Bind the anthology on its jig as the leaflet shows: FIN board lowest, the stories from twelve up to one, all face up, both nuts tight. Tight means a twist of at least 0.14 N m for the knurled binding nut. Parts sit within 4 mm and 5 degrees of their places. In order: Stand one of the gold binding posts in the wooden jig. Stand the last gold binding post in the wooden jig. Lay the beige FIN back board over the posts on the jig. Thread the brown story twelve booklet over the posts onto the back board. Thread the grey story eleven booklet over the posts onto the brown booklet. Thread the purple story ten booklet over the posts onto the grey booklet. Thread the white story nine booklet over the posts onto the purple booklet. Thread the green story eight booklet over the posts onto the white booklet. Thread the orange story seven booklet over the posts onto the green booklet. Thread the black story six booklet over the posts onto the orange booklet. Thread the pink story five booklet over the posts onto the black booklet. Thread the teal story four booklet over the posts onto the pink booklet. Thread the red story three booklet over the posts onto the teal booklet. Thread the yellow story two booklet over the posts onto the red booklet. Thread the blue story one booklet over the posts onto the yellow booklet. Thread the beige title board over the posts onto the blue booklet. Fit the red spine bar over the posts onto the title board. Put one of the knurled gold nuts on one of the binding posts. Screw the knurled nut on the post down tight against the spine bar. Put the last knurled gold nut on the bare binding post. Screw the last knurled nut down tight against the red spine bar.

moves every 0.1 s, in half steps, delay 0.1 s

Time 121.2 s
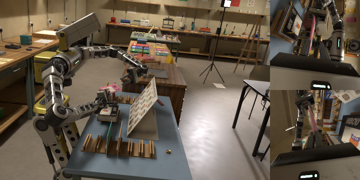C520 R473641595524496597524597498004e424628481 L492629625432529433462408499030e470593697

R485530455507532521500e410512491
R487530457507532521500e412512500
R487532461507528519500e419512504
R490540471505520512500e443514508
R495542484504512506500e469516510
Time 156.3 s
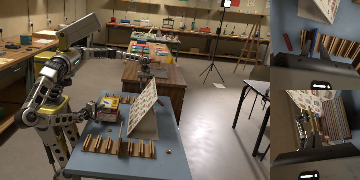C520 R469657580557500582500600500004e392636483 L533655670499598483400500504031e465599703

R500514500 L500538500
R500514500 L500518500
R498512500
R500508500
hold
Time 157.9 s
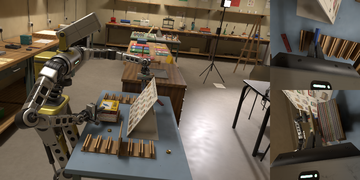C520 R469661580557504582500600495004e393637483 L533655670500598483400500503005e465599703

R500498500492500499500 L500414500
L500450500
R500500500
L500496498
hold
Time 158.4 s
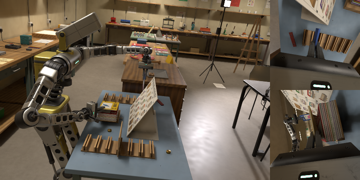C520 R469661580557510582500599488004e393635482 L533636670499598482400500503004e466592702

hold
R500500500500500500516
hold
hold
hold
R496500494 L489500491498500506500
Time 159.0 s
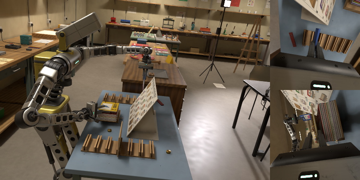C520 R469661580557510581500599488020e393635482 L533636670499598482400500504004e466592702

R493500483 L466500473491500517500
R488500471 L434498445481502537500
R485498461 L400494418472502556500
R488478467500496498500 L383492399467498570500e511524489
R499444484500488494500 L380490391468492576500
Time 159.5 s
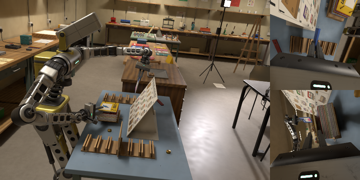C520 R466661574557510581500599488020e391629479 L519636658474592470403475506004e467594701

R510432507501480490500 L401490407475490566500
R514450523501476486500 L437492433485488547500
R516466531501476484500 L461496451494486534500
R518472531501474484500 L469498456496486530500
R516472531501472484500 L469498458496486528500
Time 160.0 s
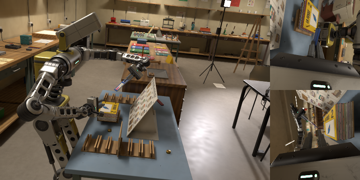C520 R469647577542504591512599489020e402620474 L497634636438560450428431506004e468602699

R516474531499474484500 L469496458496486528500
R519470541499468482500 L466496449496484534500
R526464552502458476500 L458496437495480540500
R526468554500460476500 L462498441495480538500
R513480541499476486500 L478498466496488522500
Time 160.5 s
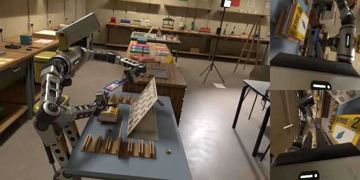C520 R474639588512498599532595497020e422625479 L487633622431537437452412500004e467608699

R504490534 L491498489497496508500
R503496544
R502500552500500500500
R501500544
R500498526
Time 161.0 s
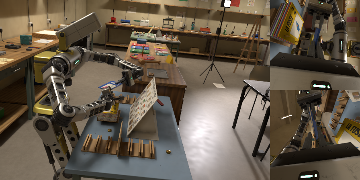C520 R476636601501498600538593501020e435629486 L484633617431529433462408500004e466610700

R499498510
R500500502
hold
hold
R500500500500500500480
hold
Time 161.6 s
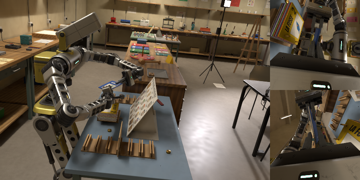C520 R476636604501499600538593501020e437630488 L484633617431529433461408500004e466610700

hold
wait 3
L500500500500500500526
hold
hold
hold
